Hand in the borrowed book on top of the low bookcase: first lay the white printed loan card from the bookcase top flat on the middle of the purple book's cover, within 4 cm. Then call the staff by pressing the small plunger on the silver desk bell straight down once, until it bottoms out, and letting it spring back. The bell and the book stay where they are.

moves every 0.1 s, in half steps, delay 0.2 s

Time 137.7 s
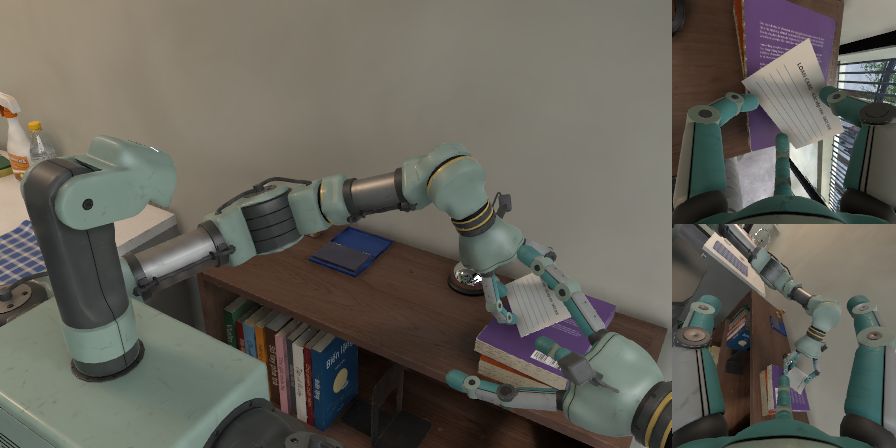C531 R542605377441507581575468557142t500418647i571541647m429541647e541603268 L565645443549587498587451498072t500552646i533478646m467478646e469616455

L502522501501500513500t500495500i502502500m498502500
Lt500500501i510498501m491498501
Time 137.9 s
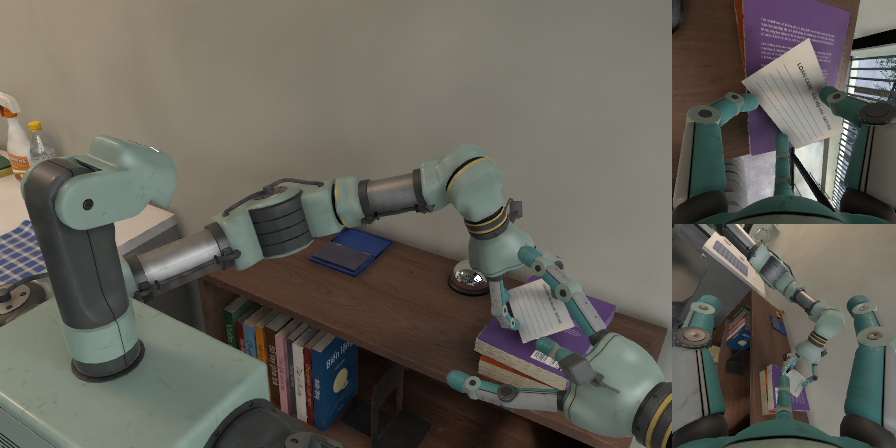C531 R542605376441507581575468557142t500418647i571541647m429541647e540603268 L567649443541591499591459497072t500552646i533478646m467478646e473613449

L493502501t500504500i515495501m485495501
Li515494501m485494501
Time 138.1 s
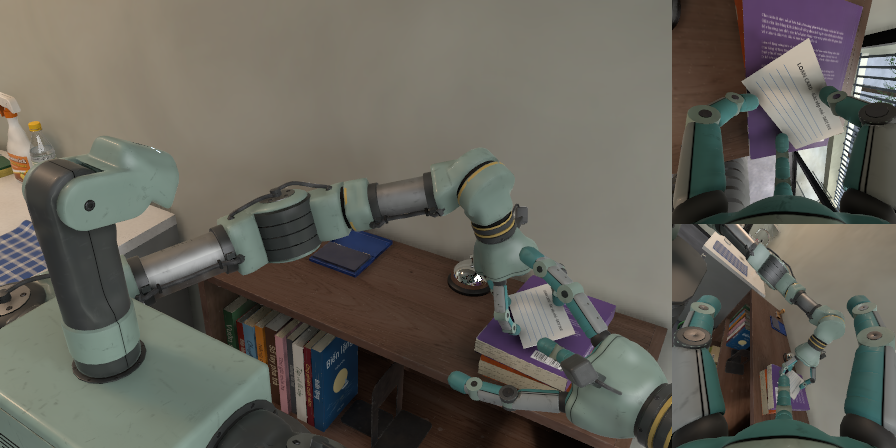C531 R542605376441507581575468557142t500418647i571541647m429541647e540603268 L568651443538593499593462497072t500552646i533478646m467478646e476613445

Lm491496500
Li503498500m495497500
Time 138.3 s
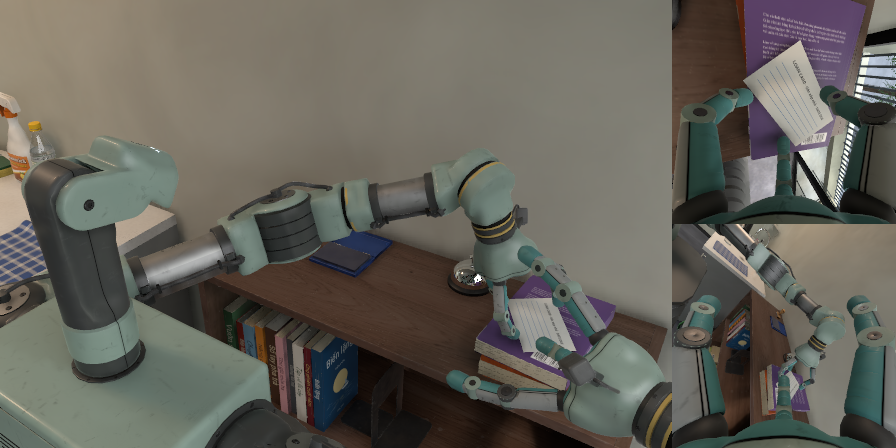C531 R542605377441507581575468557142t500418647i571541647m429541647e541603268 L567651443537593498593463497087t500554647i543475647m457475647e476612444

hold
Lm497497500
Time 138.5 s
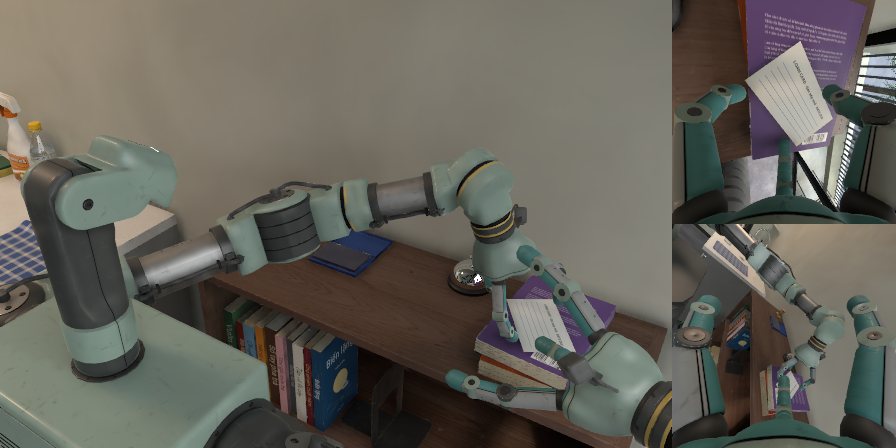C531 R542605377441507581575468557142t500418647i571541647m429541647e541603268 L567651443537593498593463497095t500556646i549472647m453474647e476612444

hold
Lm497497500
Lm496496500
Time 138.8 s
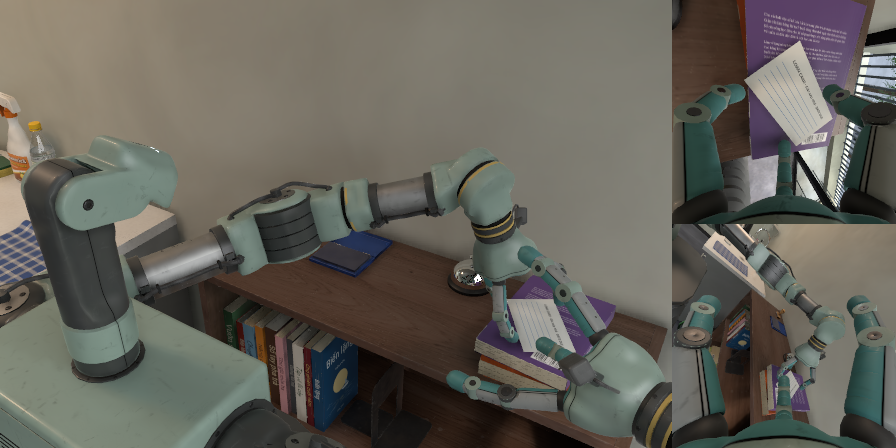C531 R542605377441507581575468557142t500418647i571541647m429541647e541603268 L567651443537593498593463497096t500556646i549472647m452473646e476612444

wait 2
L494480504503496499500t500502501i502499500m495495500
L490462513503492499500m494495500
L480448535502482495500t500502500m497497500
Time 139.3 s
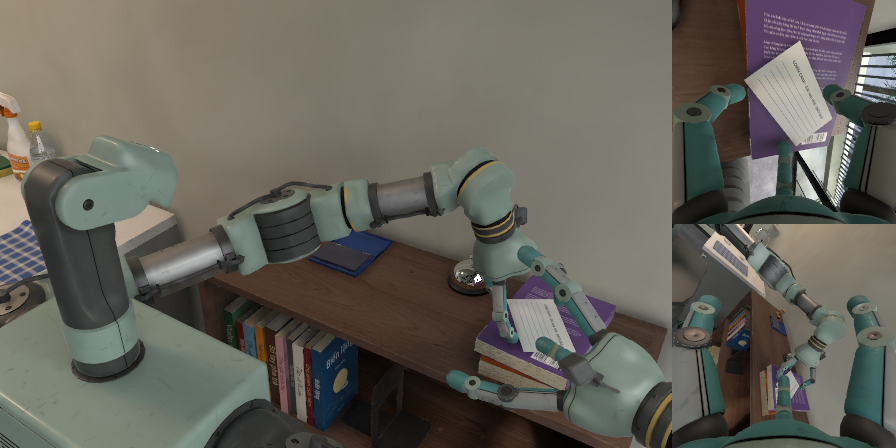C531 R542605377441507581575468557142t500418647i571541647m429541647e541603268 L567651443537593498593463497096t500556646i549472647m451472647e476612444

L471444557503474493500m501501500
L461450579504466491500m503502500
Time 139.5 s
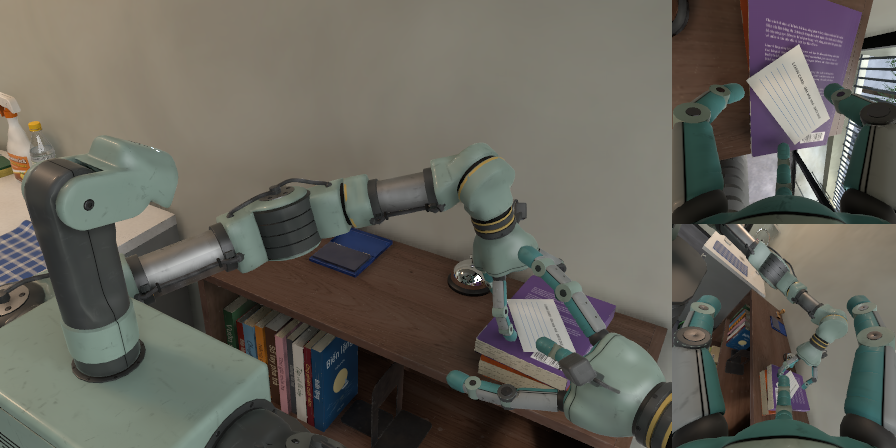C531 R542605377441507581575468557142t500418647i571541647m429541647e541603268 L567648444537593500593463499102t500558647i550471647m447469647e476611444

L455460592505460489500
L454472600505458489500
